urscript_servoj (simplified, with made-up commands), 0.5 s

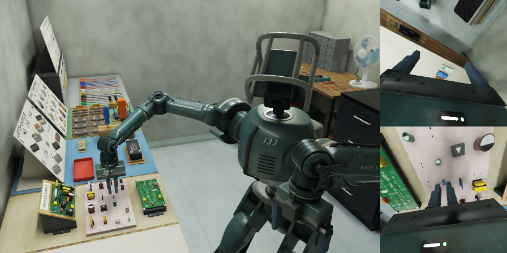R joints 100 61 -117 84 -83 73 -52, 489 -408 39, -1 1 -100, 96 -29 -1, 14. L joints -4 121 25 108 125 -97 28, 350 366 317, 0 0 -100, 0 100 0, 110. Torso joints 352. Base. Camera 869 710 865, -51 -75 -43, -83 56 0
right: servoj([1.7493, 1.0661, -2.0387, 1.4660, -1.4406, 1.2750, -0.9142])
right: rq_move(222)
left: servoj([-0.0748, 2.1070, 0.4337, 1.8810, 2.1875, -1.6935, 0.4910])
left: rq_move(0)
set_torso([0.352])
set_base([0.000, 0.000, 0.0000])

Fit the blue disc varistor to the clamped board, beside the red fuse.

right: servoj([1.7363, 1.0604, -2.0397, 1.4615, -1.4476, 1.2592, -0.9112])
set_base([0.000, 0.000, 0.0001])
